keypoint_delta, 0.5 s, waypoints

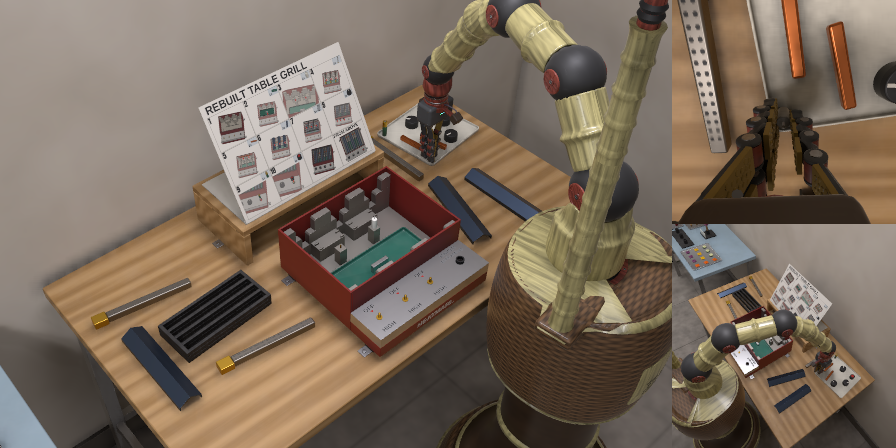R 260 1466 1772, 1 100 0, 76 -1 65, 11. Base. Camera 1503, 0 70 71, 100 0 0

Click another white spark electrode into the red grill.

R489413482501500508497500495 B500500500
